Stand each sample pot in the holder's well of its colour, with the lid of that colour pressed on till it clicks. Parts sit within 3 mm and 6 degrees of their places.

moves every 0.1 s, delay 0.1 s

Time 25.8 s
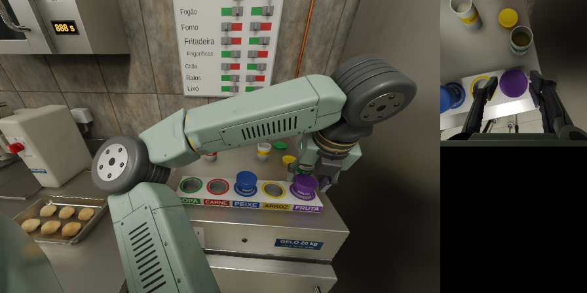C530 R555566328511592537596500471062e464543308

R505481526
R508485540501498500500e516498509
R510491548501497500500e518499511
R511497550502496500500e519500511
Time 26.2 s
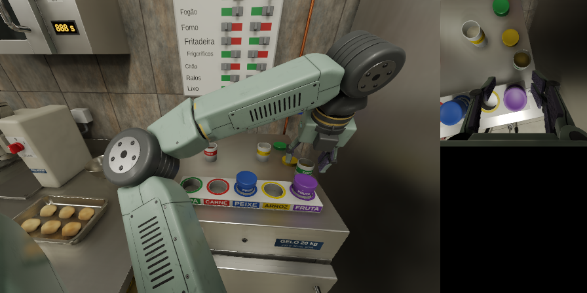C530 R557559340511592537596500472069e468540310

R511500551502496500500e519500510
R511504551502497499500
R511509550502497499500
R508517539
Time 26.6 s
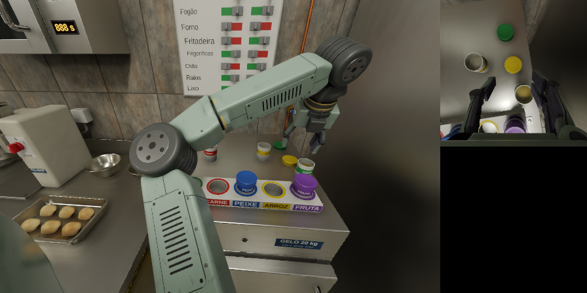C530 R562559361509592538597500477069e476540314

R506523526502499500500
R503523514
R501517505
R500510501
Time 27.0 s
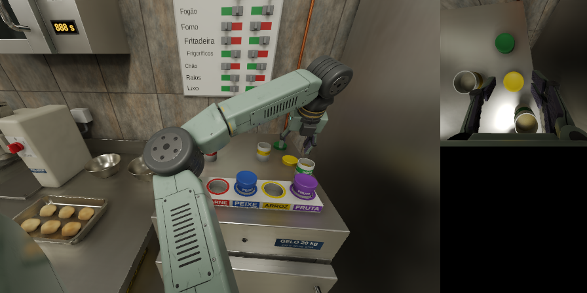C530 R564567370508591540598500478069e479544318

R500506500
hold
hold
hold
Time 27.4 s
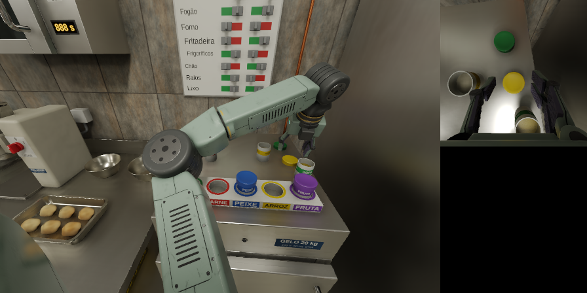C530 R564570370509591540598500478069e479546318

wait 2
R500507500
R500515499
R500520500
R500518500
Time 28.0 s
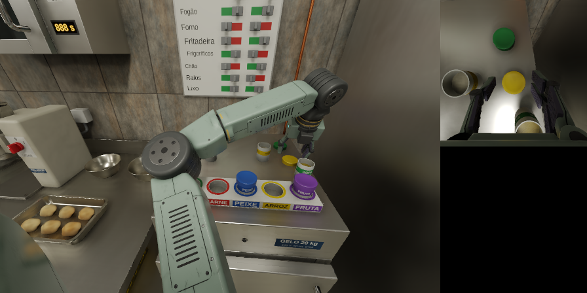C530 R564574370509591540598500478069e478547318

R500513500
R500508499500500500474
R500504500
hold
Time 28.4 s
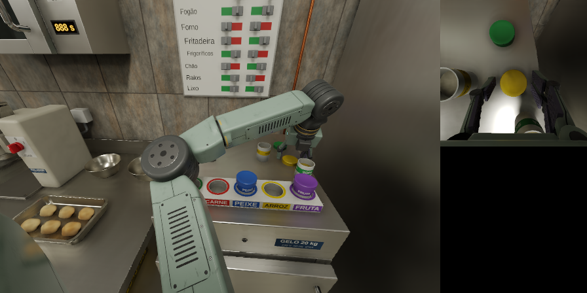C530 R564578370509591540598500478067e476549319

hold
hold
hold
hold
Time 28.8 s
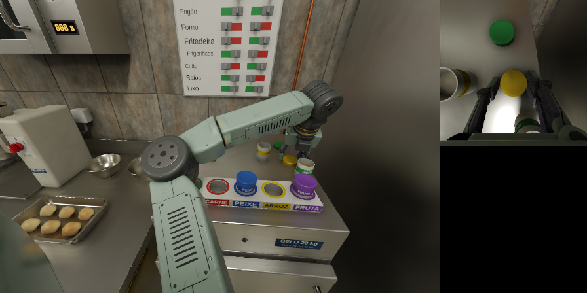C530 R564578370509591540598500478052e476549319

hold
R500495500
R499486500
R497472499
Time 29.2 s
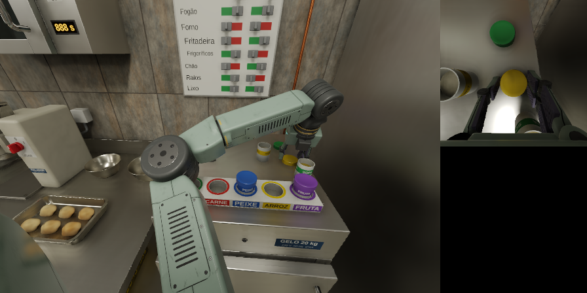C530 R564577370509591540598500478052e476549319

R491462498
R478460497
R466468495
R458481494
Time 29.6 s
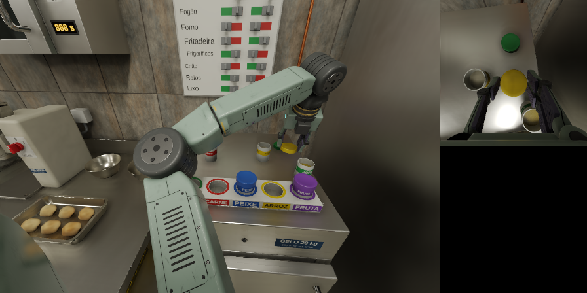C530 R558563369509591541598500478052e476543316

R458493494e470508487
R466500496e475509490
R477501497
R490502499
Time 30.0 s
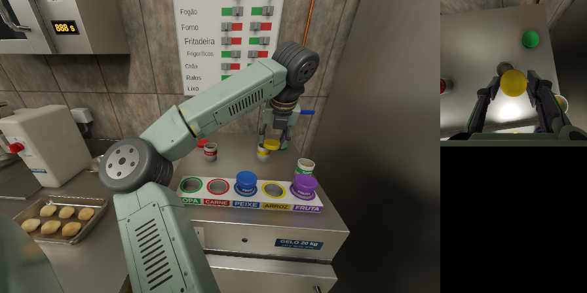C530 R543560367509591541598500478052e464545310

R496503499
R499503500
hold
hold
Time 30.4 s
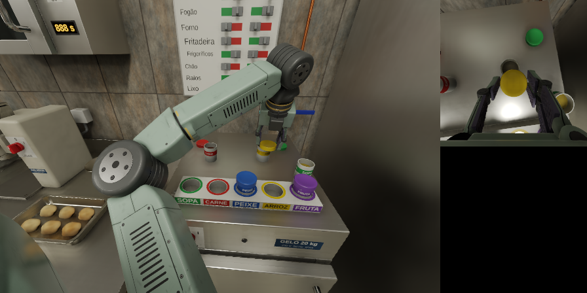C530 R541561367509591540598500478052e462546309

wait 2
R500500508
R500501516
R499502520
R499502520
R499504513
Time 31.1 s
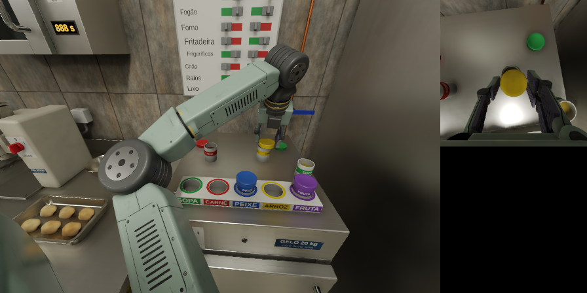C530 R541561372509591540598500478052e464547310

R500506506
R500508501
R500509500
R500511500
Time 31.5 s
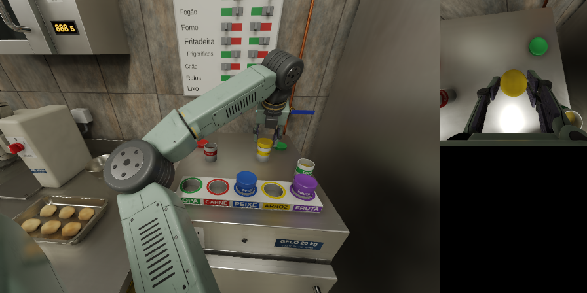C530 R541564376509591540598500478052e464548312

R500514500
R500514500
R500517500
R500518500
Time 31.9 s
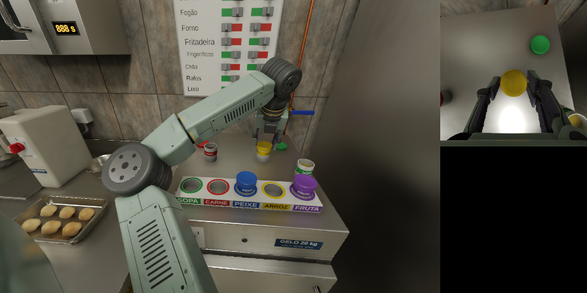C530 R541567376509590542598500479052e463550312

hold
hold
hold
R500509501
